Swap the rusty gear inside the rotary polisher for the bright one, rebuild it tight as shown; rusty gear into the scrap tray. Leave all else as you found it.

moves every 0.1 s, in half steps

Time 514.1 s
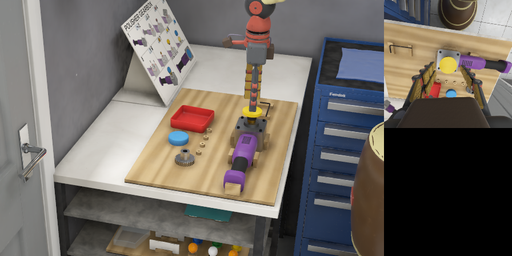C528 R546692660500600500494500400070e621557632

R506502499500502500500
hold
hold
hold
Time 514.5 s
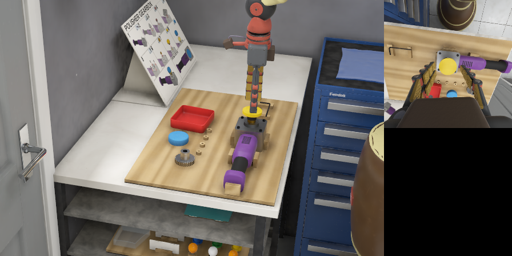C528 R546693660500600500493500400070e622557632

hold
R502510501
R502522501
R503526499
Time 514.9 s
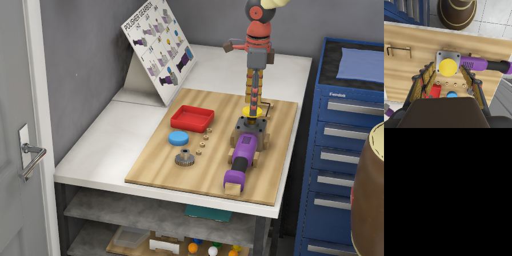C528 R546696660500600500493500400070e620558632

R502520501
R503512499
hold
hold
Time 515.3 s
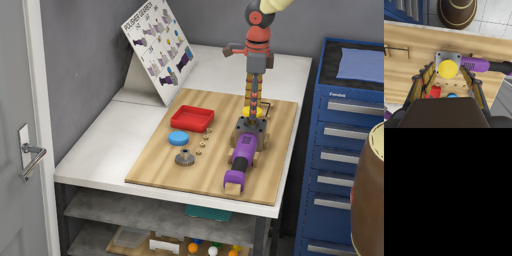C528 R546699660500600500493500400070e618559633

hold
hold
R502496501500500500472
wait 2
R503498499
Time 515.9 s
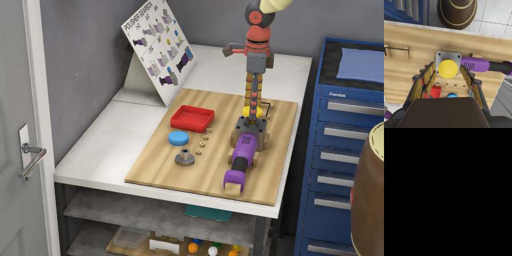C528 R546698660500600500493500400066e618559633

hold
hold
hold
hold
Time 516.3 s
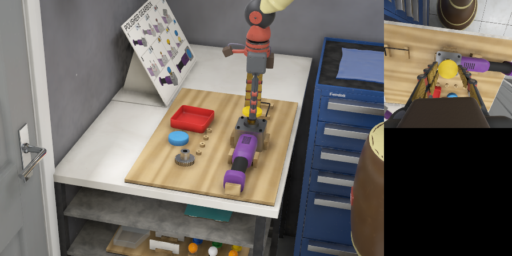C528 R546698660500600500493500400054e618559633

hold
hold
R503498499500474500500
R503498499500426500500
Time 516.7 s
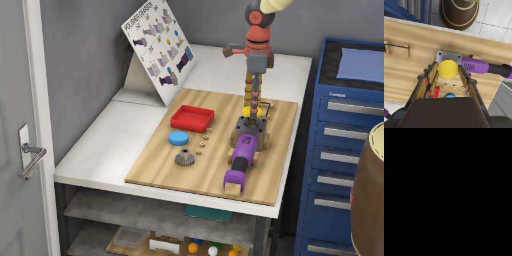C528 R546698660500600500505500400054e618559633

R503498499500390500500
R503498499500376500500
R503498499500376500500
R503498499500376500500
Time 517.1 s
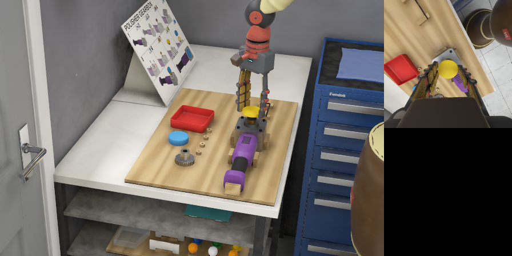C528 R546698660500600500579500438054e618559633

R503498499500376500500
R503498499500376500500
R503498499500376500500
R504498498500374500500
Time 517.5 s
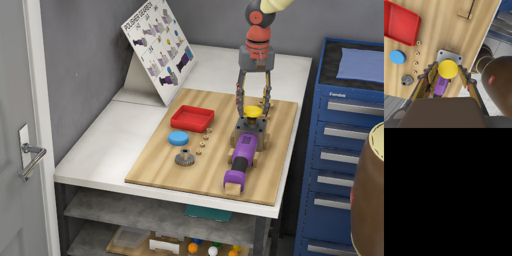C528 R546698660500600500598500521054e619559633

R504498498500374500500
R504498498498376499500
R504498498500376500500
R506498499500376500500
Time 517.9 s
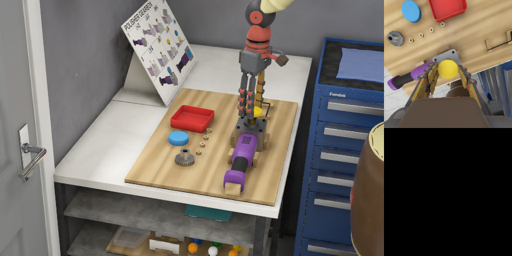C528 R546698660499600500546500589054e619559633

R506498499501376498500
R504498500501376498500
R504498500501374498500
R504498500501374498500
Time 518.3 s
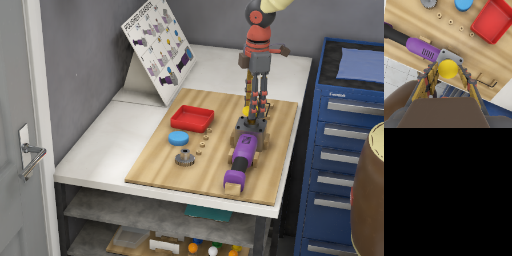C528 R546698660500600500462500592054e619559633

R504498500501376498500
R504498500501376498500
R504498500501376498500
R504498500501374498500
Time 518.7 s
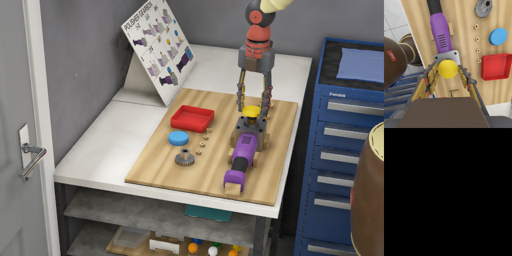C528 R546698660500600500405500530054e619559633

R504498500500374500500
R504498500500376500500
R503498502502376501500
R503498502502376501500
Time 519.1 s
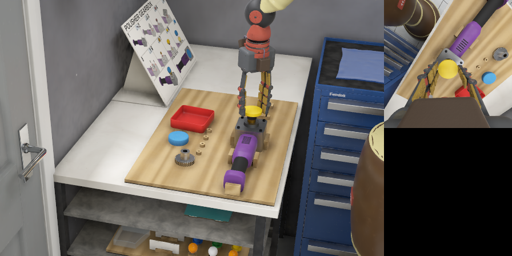C528 R546698660500600500416500446054e619559633

R502498501500400500500
R502498501500448500500
hold
hold
R502498501500500500512
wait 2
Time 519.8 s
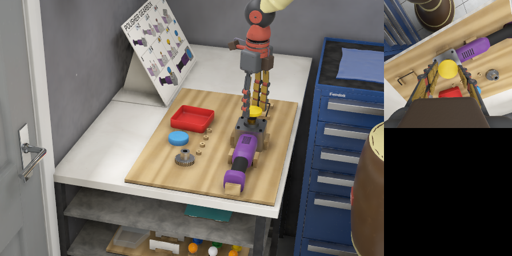C528 R546698660500600500439500421054e619559633

hold
hold
hold
R503496499
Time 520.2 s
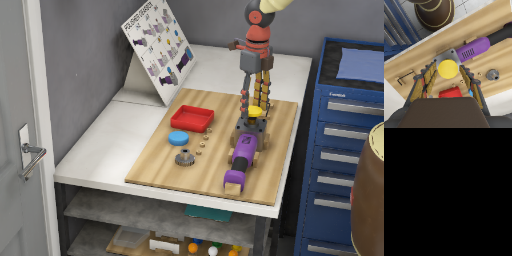C528 R546698660500600500439500421066e618559633

hold
R503496499502508501500
R502496501502546501500
R503498499500590500500
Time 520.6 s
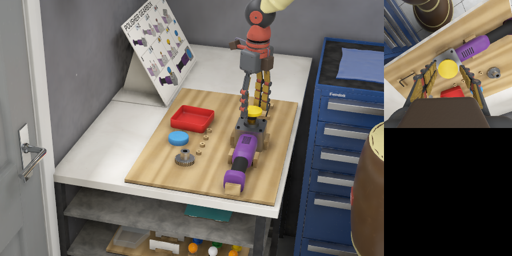C528 R546698660500600500430500429066e619559633

R503498499500614500500
R502498501500620500500
R502496501500620500500
R502496501500620500500
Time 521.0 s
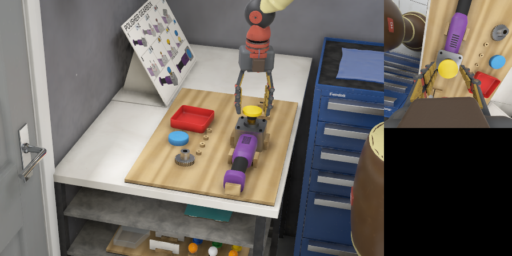C528 R546698660500600500400500503066e619559633

R503498499500620500500
R503498499502620501500
R503498499500620500500
R502496501500620500500
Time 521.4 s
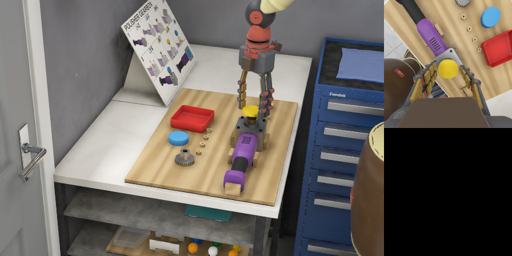C528 R546698660500600500436500577066e619559633

R502496501500620500500
R502496501500620500500
R503498499500620500500
R503498499500620500500
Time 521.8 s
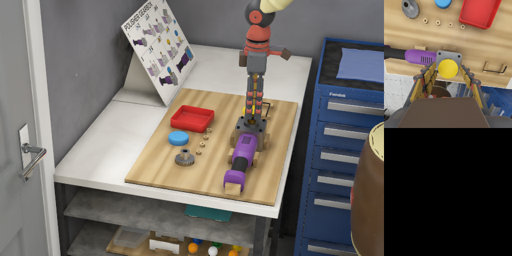C528 R546698660500600500515500599066e619559633

R503498499500620500500
R502496501500620500500
R502496501500620500500
R502496501500620500500
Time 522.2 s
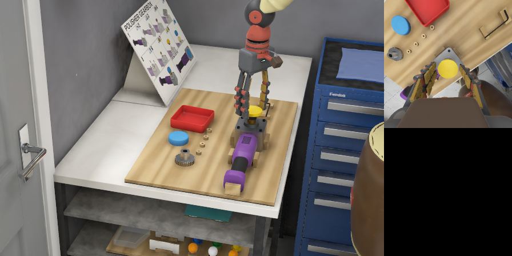C528 R546698660500600500584500555066e619559633

R503498499502620501500
R503498499502620501500
R503496499500620500500
R503496499500612500500
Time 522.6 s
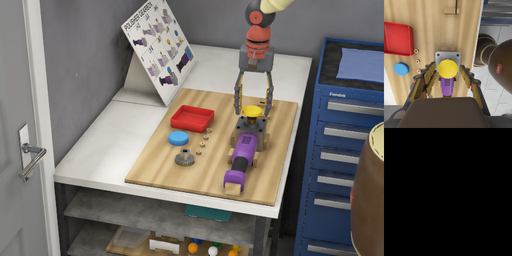C528 R546698660500600500596500473066e619559633

R502498501500572500500
R503498499499530502500
hold
hold
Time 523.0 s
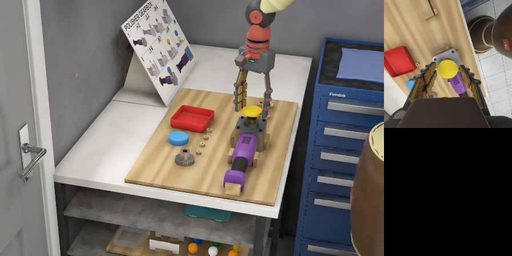C528 R546698660500600500582500443066e619559633

hold
R502498501500498500476
hold
hold
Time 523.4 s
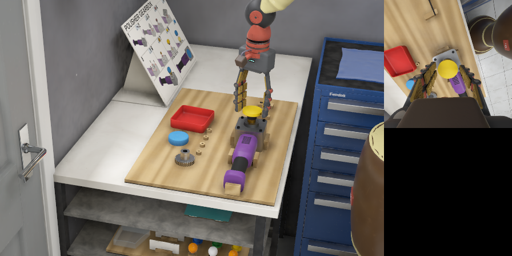C528 R546698660500600500583500444066e619559633

hold
hold
hold
hold
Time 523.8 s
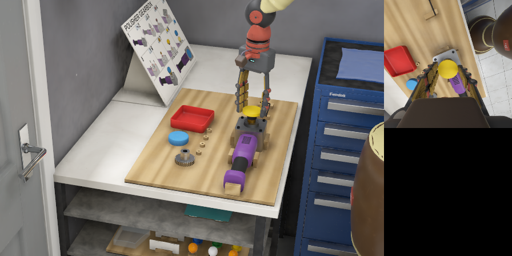C528 R546698660500600500583500444055e619559633

hold
hold
hold
R503496499500476500500
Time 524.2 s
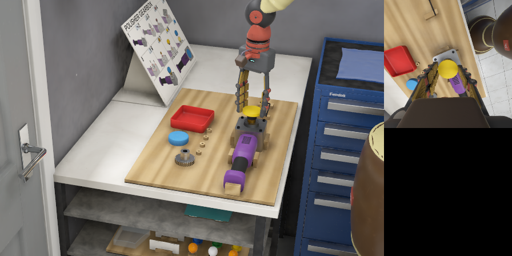C528 R546698660500600500584500445054e619559633

R503496499500430500500
R503496499500394500500
R503496499500382500500
R503496499500380500500
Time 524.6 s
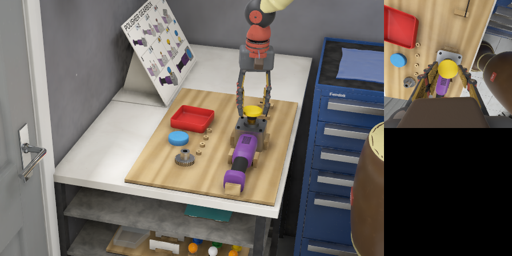C528 R546698660500600500599500513054e619559633

R503496499500380500500
R503496499500380500500
R503496499500380500500
R503496499500380500500
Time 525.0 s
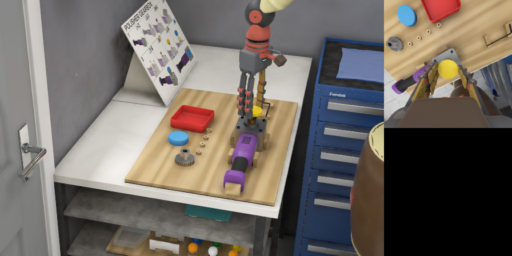C528 R546698660500600500556500583054e619559633

R503496499500380500500
R503496499500380500500
R504496500500380500500
R504496500500380500500
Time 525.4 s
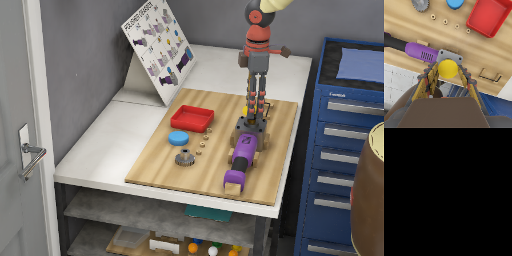C528 R546698660500600500475500597054e619559633

R504496500500380500500
R504496500500380500500
R504496500500380500500
R504496500500380500500
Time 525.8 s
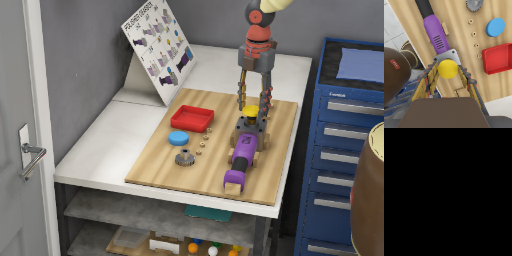C528 R546698660500600500411500546054e619559633

R504496500500380500500
R504498500500380500500
R504498500500380500500
R504498500500380500500
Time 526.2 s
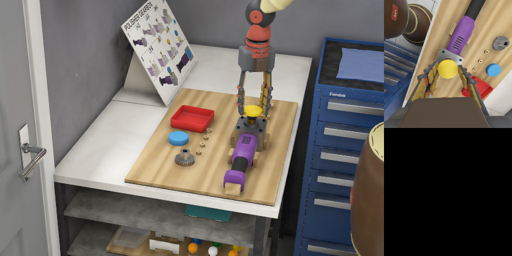C528 R546698660500600500407500464054e619559633

R503498499500378500500
R503498499500404500500
R503498499500450500500
hold
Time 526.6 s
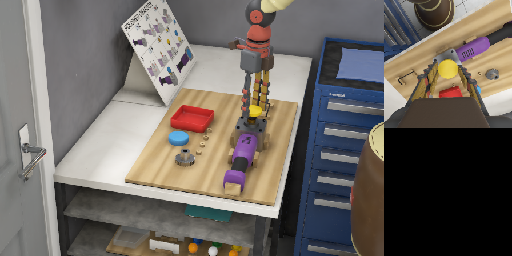C528 R546698660500600500439500421054e619559633

hold
hold
R503498499500500500512
hold
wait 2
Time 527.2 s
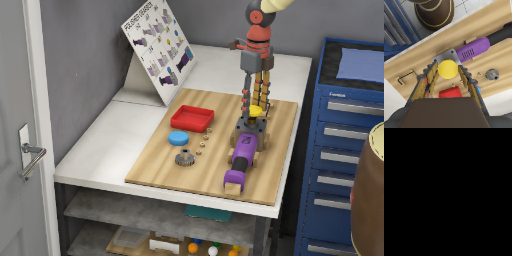C528 R546698660500600500439500421059e619559633

R502496501
hold
R502496501500526500500
R502498501500570500500
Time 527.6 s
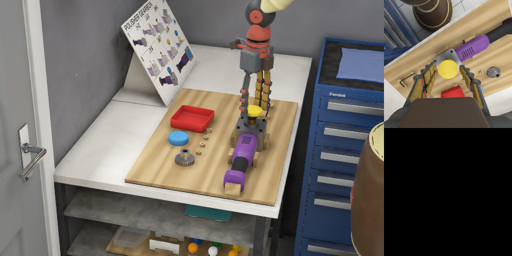C528 R546698660500600500430500429066e619559633

R502498501500604500500
R502496501500618500500
R503496499500620500500
R503496499500620500500
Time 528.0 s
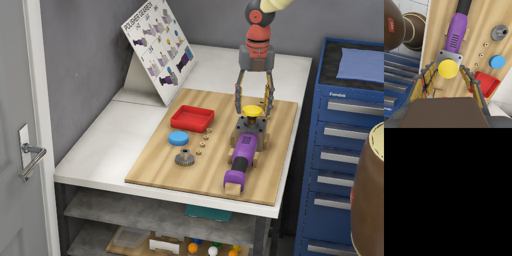C528 R546698660500600500400500503066e619559633

R503498499500620500500
R502498501502620501500
R502498501502620501500
R502496501500620500500
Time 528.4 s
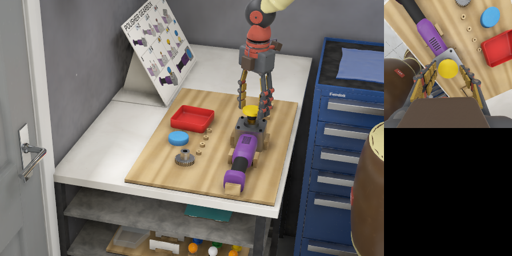C528 R546698660500600501436500577066e619559633

R503496499500620500500
R502496501500620500500
R503498499500620500500
R502498501500620500500
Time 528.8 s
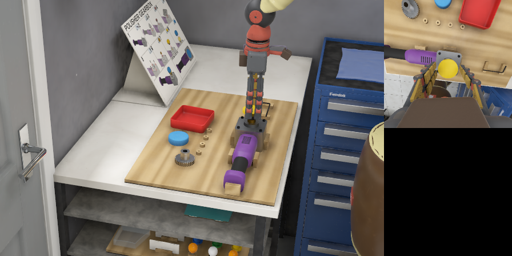C528 R546698660500600500515500599066e619559633

R503498499500620500500
R502496501500620500500
R503496499499620502500
R502496501502620501500
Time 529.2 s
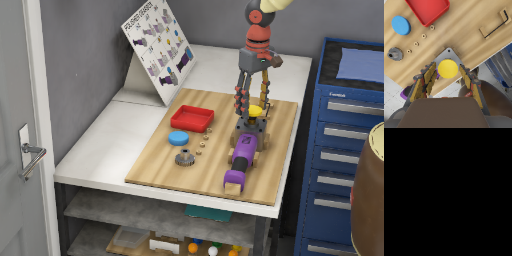C528 R546698660500600500584500555066e619559633

R503496499500620500500
R503496499500620500500
R503498499500620500500
R502498501500620500500
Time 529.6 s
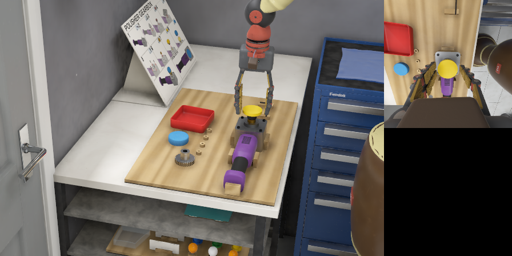C528 R546698660501600500596499473066e619559633

R502498501500594500500
R502496501500550500500
hold
hold
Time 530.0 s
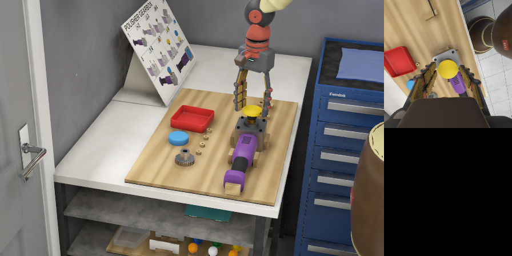C528 R546698660501600500583499444066e619559633

R503498499
R503498499502500501476
hold
hold
hold
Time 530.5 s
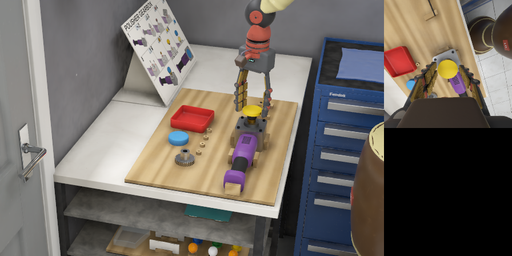C528 R546698660500600501583500444060e619559632

hold
hold
hold
hold
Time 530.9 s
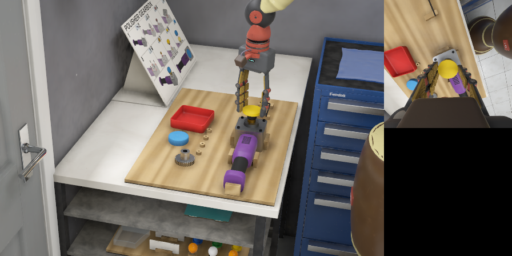C528 R546698660500600501583500444054e619559632

R503498499499492502500
R503498499500452500500
R503498499500410500500
R503496499500384500500
